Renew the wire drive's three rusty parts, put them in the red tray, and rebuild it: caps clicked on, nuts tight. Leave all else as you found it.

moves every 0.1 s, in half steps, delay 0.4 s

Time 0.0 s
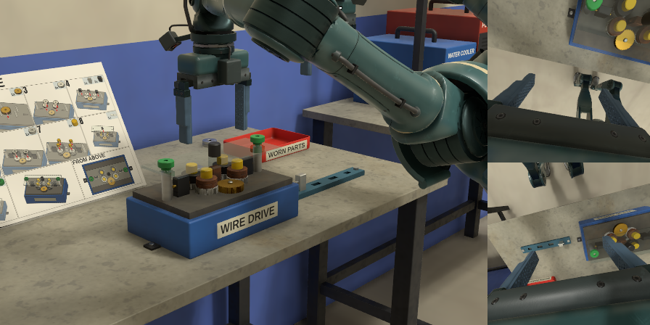C517 R538555579500600500429500429110e607513607 L488569518499600501570500571110e512517446

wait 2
L499498497
L496496494502502501500
L494496492502504501500
L494494487504504501500e508500488
L490492484503506503500e512498483
L489490482505508504500e511504480
L488490479505510504500e510508476
L486488477507510504500e511510472
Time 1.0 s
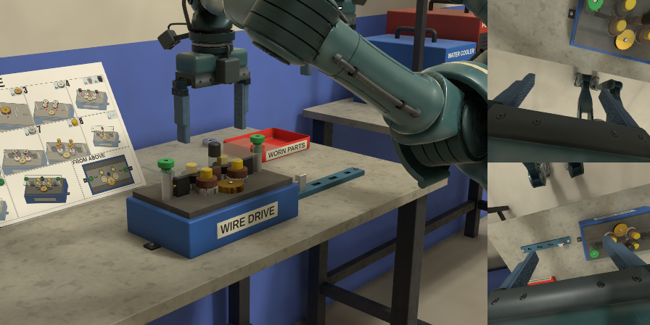C517 R538555579500600500429500429110e607513607 L487569516499600502572500570110e512518444

L486488472507512504500e514512469
L486490470507514504500e514516471
L486490472507516504500e512520470
L486490472509518505500e512522468
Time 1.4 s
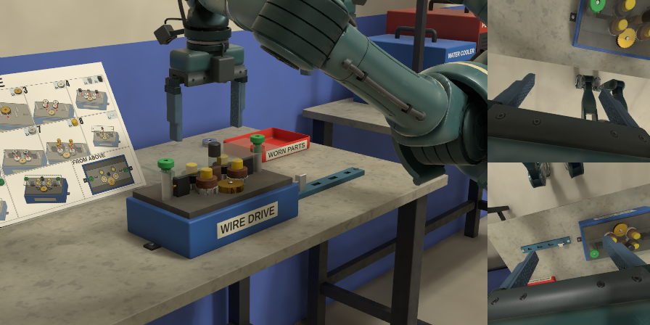C517 R538555579500600500429500429110e607512607 L484566512496600506576499565110e515519439

L486492470511520506500e513526466
L488496473511522506500e512528468
L489498475511524506500e512530470
L490498480510528507500e509534473
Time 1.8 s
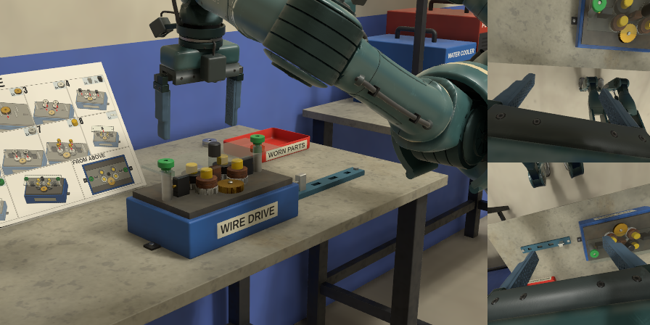C517 R538555579500600500429500429110e607513607 L481564506494599513583498556110e518524432

L491500482512530508500e505538477
L492502487512532508500e502542480
L494502494512534510500e499542485
L496504499511536512500e495544488
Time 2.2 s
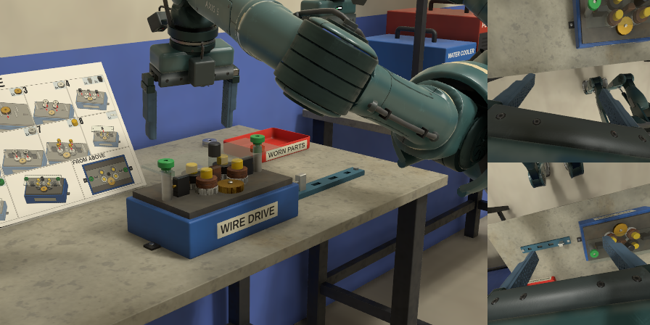C517 R538555579500600500429500429110e607513607 L478563500493597523592497540110e520531425

L496504505512538514500e492546493
L496502513512542516500e490542497
L498502518512544516500e483540507
L500500525511544518500e480540510
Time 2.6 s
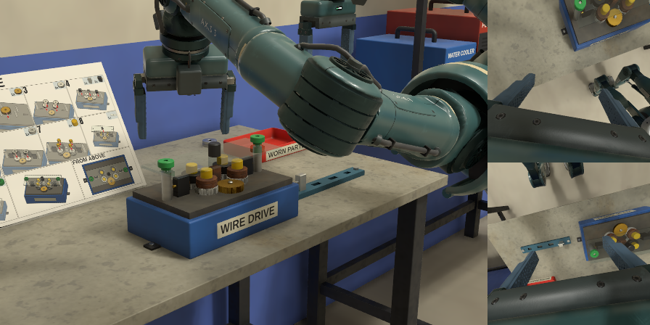C517 R538555579500600500429500429110e607513607 L477563497493594534599502515110e520541421

L503498530510546520500e476536515
L505498535508550521500e475528519
L505500537504550520500
L508502540502550521500
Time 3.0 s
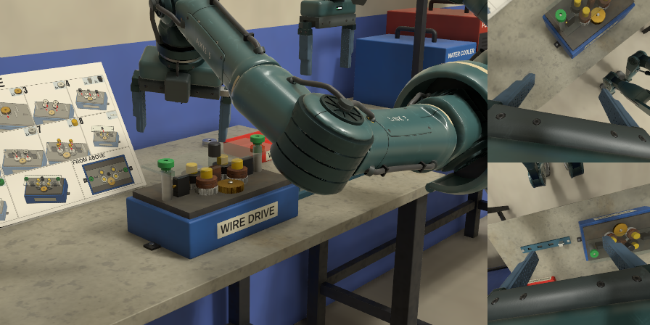C517 R538555579500600500429500429110e607513607 L476564500494590544598514484110e517550422

Re502500501 L509500543502552521500e470514535
L513498544499554523500e471506537
Re500500500 L514494547498556525500e471496539
L518500543495556523500e475490540
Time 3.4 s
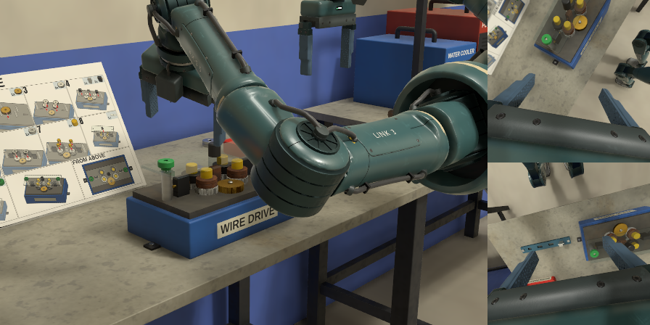C517 R538555579500600500429500429110e607513607 L477563508498587550581530450110e511556428

Re500502500 L522502536491558522500e476484536
L527506534489560520500e480478538
L527506528488558519500e483476534
L523508520486556519500e486474531
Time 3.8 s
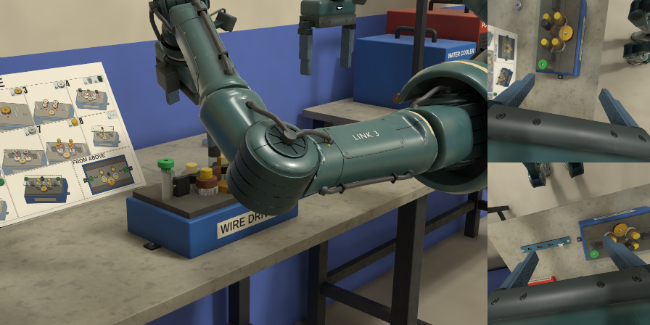C517 R538555579500600500429500429110e607512607 L480563518503588548548541422110e504556436

L520506515484552516500e488470530
L517504512484548516500e491468527
L517502507485546514500e495466522
L512500502486544512500e498466518
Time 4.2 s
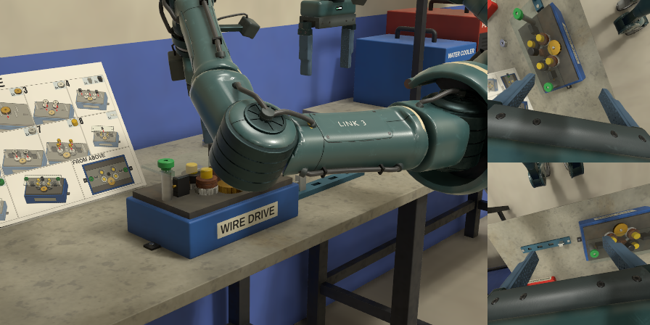C517 R538555579500600500429500429110e607513607 L486564525508593537502537407110e500550444

L509498499486540512500e501464517
L505498497486534512500e503464516
L504496495486530510500e505468512
L502494492487526506500e505470510
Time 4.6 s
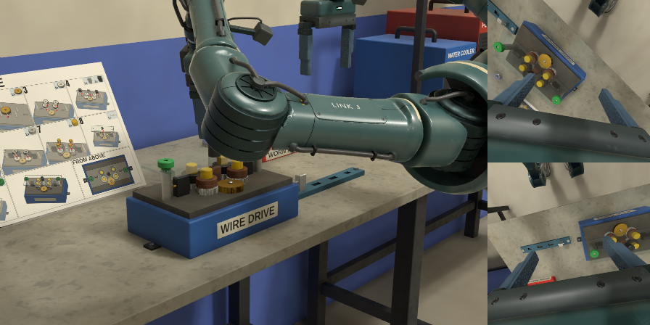C517 R538555579500600500429500429110e607512607 L489565527508597522464524410110e499543449

L502494492490524505500e504476508
L500496494490520505500e504480506
L500496494492516506500
L500496494492512504500e505484504
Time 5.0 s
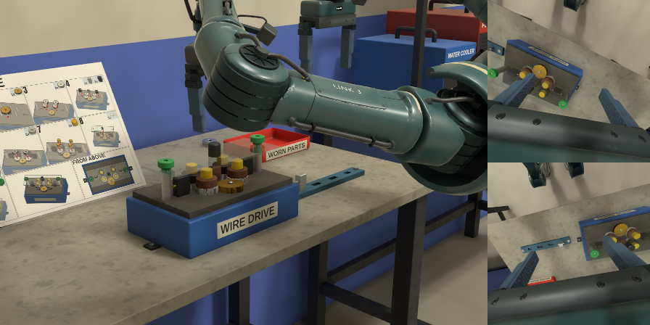C517 R538555579500600500429500429110e607513607 L490565526504599510440510420110e500536452

L500496494495510503500
L499498496497506501500
L499500497497502501500
hold
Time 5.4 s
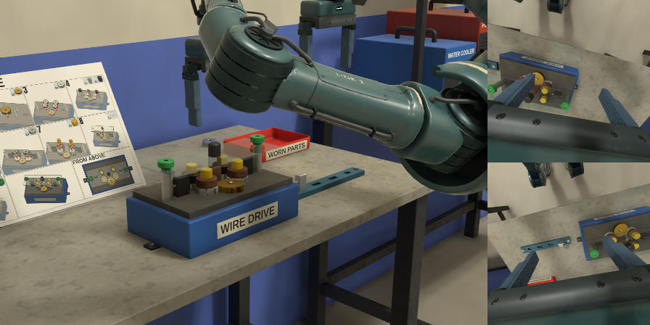C517 R538555579500600500429500429110e607513607 L491564525501600503429503430110e501532453

hold
B501500502
B506499511
B513498525
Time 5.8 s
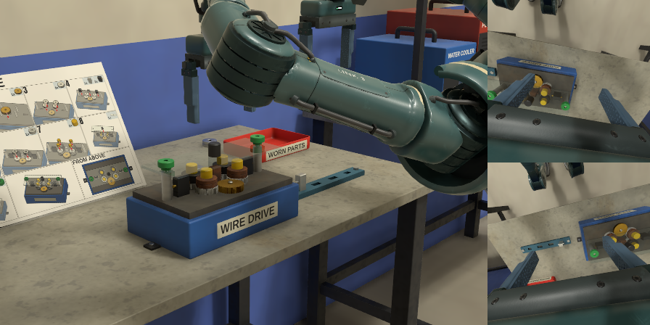C517 R538555579500600500429500429110e607513607 L491563524500600500426500432110e501531453

B521498540
B528498553
B533498562
B536497568
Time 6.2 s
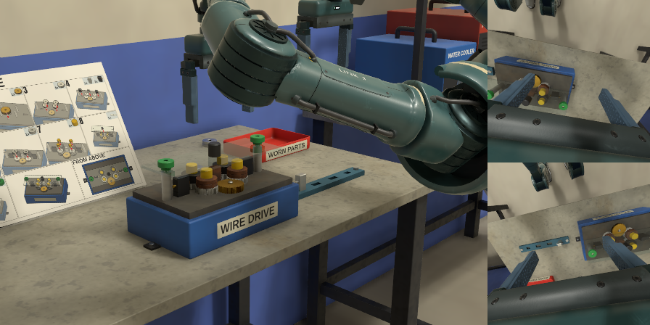C517 R534555578500600500432500427110e602513608 L489563522500600500429500430110e501531451

B536497569
B535498567
L500500500 B532498562
B527498552
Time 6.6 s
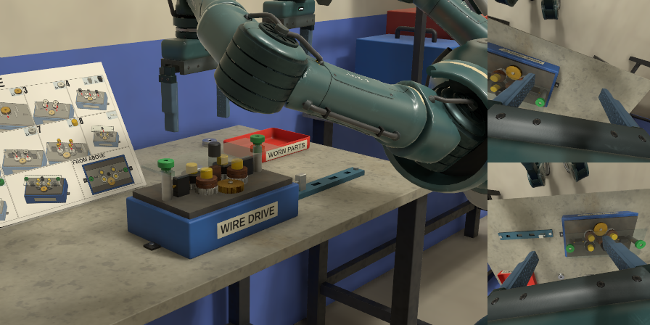C517 R514555572500600500446500416110e575513614 L479563508500600500443500418110e504531441

B521498540
B513499525
B505500510
hold
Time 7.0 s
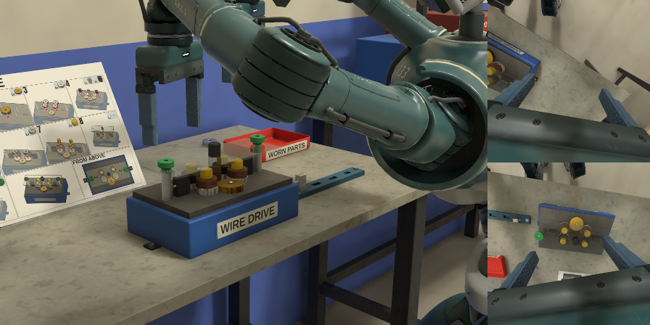C517 R494555562501600500463500407110e546513614 L472563492500600500460500408110e510531431

hold
hold
hold
hold
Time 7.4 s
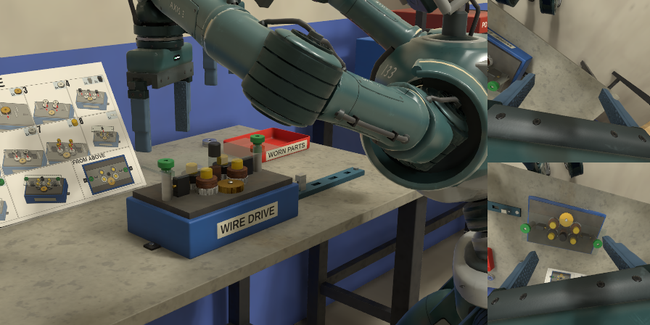C517 R490555558501600500468500405110e539513613 L471563488500600500464500407110e511531429

hold
R503504505500522500460
R505508510500548500460
R509510518500572500460
R512512521500588500460e522480516 L501500504500500500460
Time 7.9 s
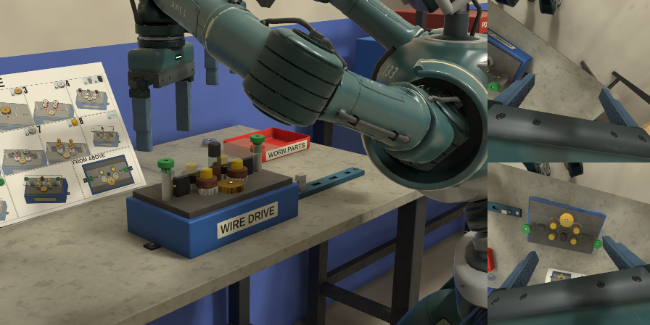C517 R490555558500600500468500405110e539513613 L471563488500600500464500407110e511531429

R512514521500596500460e527478513 L497506530500504500460
R512514523500598500463e525480512 L493512563500510500460
R511516525500598500500e525480512 L488516595500516500460
R514514523500598500500e528478511 L486520617500520500460
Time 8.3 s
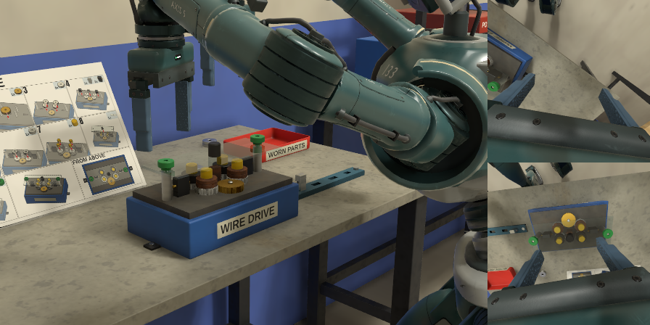C517 R492557562500600500426500433081e542510616 L471563489500600500464500407108e511531429

R514514523500598500500e527478507 L487524626500522500463
R512514523500598500500e528476503 L486524628502522501500
R512516523500600500500e529476501 L484524627502520501500
R512516523500598500500e528478498 L486522622502520501500
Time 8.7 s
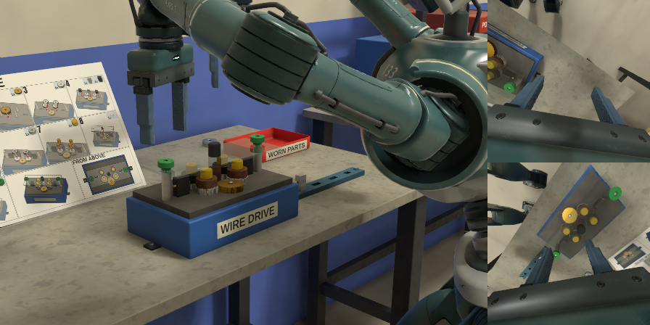C517 R495560567500600500400500502045e548505619 L469567508500600499454500411072e503526443

R512514523500598500500e528476496 L489518599501516503500
R512514523500600500500e530476493 L492512571501512503500
R512514521500600500500e525484500 L495504536
R512514521500598500500e518494510
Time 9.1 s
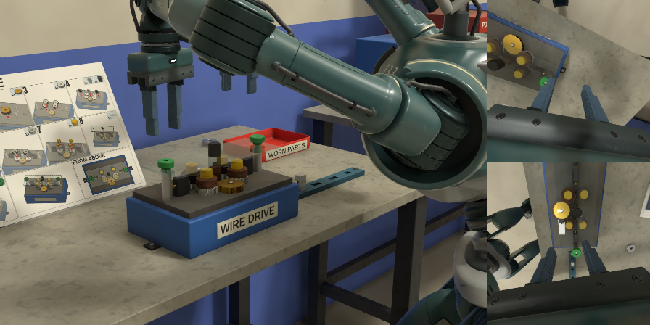C517 R497564572500600500428500569044e555500619 L466572535501600500440500420044e494524467

R512514521500598500500e512504521 L498500499
R514514521500598500500e509506524
R512514523500598500500e509508526
R512514523500600500500e506510527
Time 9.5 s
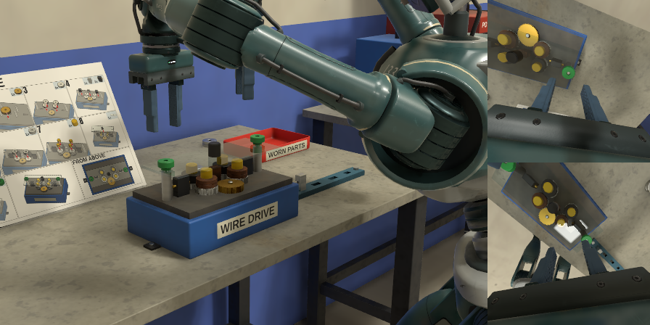C517 R500567576500600500495500600044e560497619 L464573545500600500436500423044e492524476

R512516523500600500500e507512525
R512514521500598500500e510506520
R512514521501596498500e509506518
R512512521501590498500e508510521
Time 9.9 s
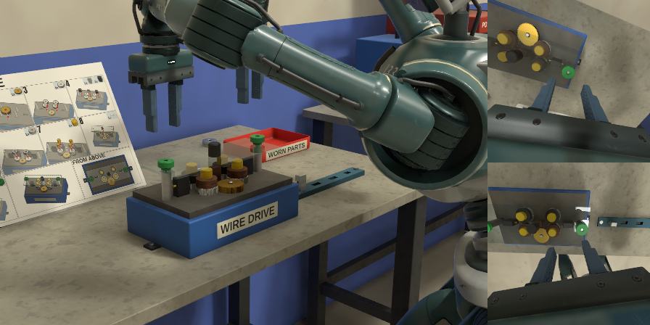C517 R503570581500600500565500576044e562499625 L464573545500600500436500423044e492524476

R509512518500574500500e508506515
R506508513500552500500e510496503
R504504506500528500500e505494497
hold
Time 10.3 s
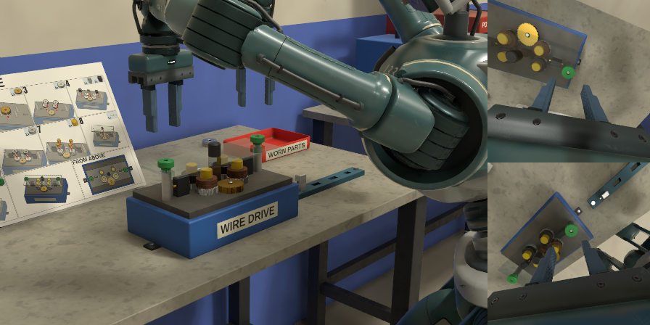C517 R505573586500600500599500514044e564501630 L464573545500600500436500423044e492524475

R500500500
hold
R500502500500502500496 L500504500500502500496
R498522499500518500500 L502522501500508500500
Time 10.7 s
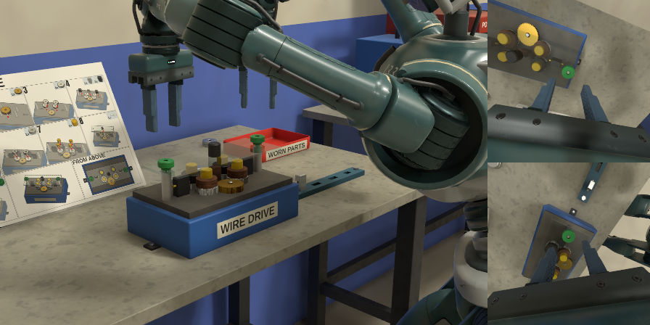C517 R506575588500600500599500488044e565500630 L464573545500600500436500423044e492524475

R498544499500536500500 L502544501500514500500
R498556499500542500500 L502556501500516500500
R498558499500540500500 L502558501500514500500
R498552499500524500500 L502550501e494516498
R500542500500508500477 L500540500500502500477
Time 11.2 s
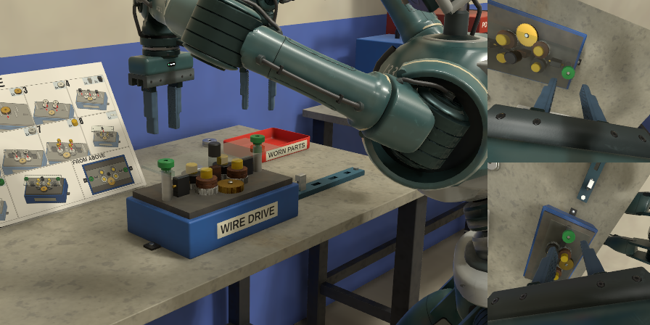C517 R506578588500600500598500479040e564500629 L465577545500600500433500426040e491527475

R502524501 L500522500
L500508500
hold
hold
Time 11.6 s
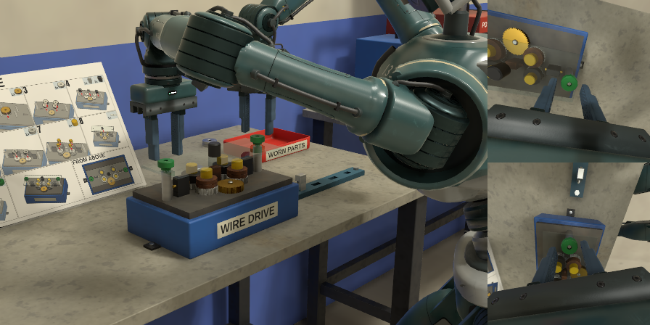C517 R506590587500600500590500457040e560501627 L465589545500600500427500431040e489531475

hold
R497500501500450500500 L502502501500450500500
R498500499500400500500e488540544 L500502500500400500500e506486502
R498500499500384500500e485552552 L502502501500384500500
R498500499500382500500 L502502501500382500500
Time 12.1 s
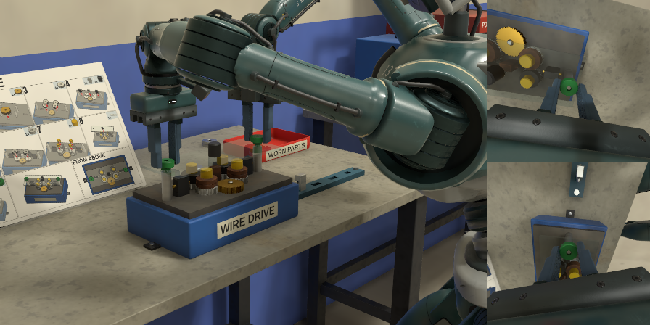C517 R506592587500600500590500457028e559501627 L465590545500600500427500431029e489531474

R500500500500382500500 L502502501500382500500e508480507
R500500500500382500500 L502502501499382502500
R500500500500382500500 L501502503499380502500e510478509
R500500500500382500500 L501502503500382500500
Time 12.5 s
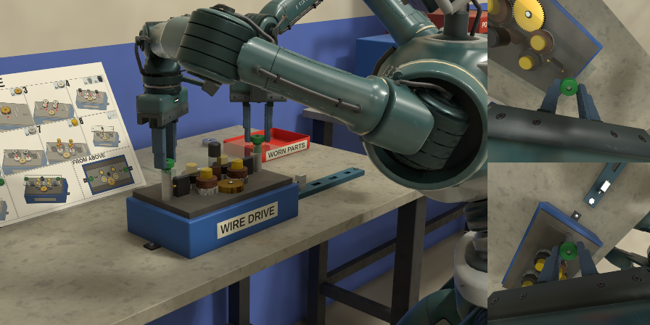C517 R506592587500600500597500525028e557510636 L464590545500600500488500401029e490528475

R500500500500382500500e493524515 L501502503500382500500e512476510
R500500500500382500500 L499502502499382502500
R500498500500382500500 L499502502499382502500e513474512
R500498500500382500500 L499502504499382502500e506488506
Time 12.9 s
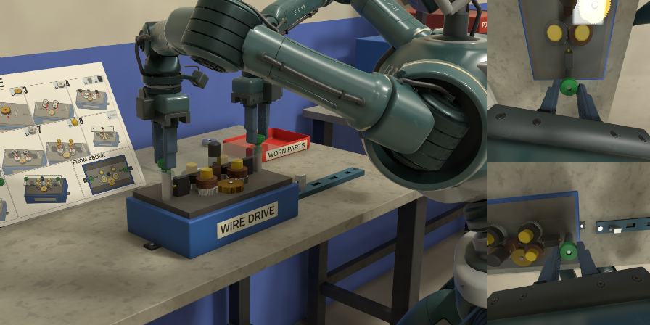C517 R506592587500600500541500591028e555518641 L465590545500600500571500429029e492524476

R500498500500382500500 L499502504499382502500
R500498500500382500500e495520509 L499502504501382503500e502498501
R500498500500382500500 L497502503499382504500
R500498500500382500500 L497502503499382504500e499502502
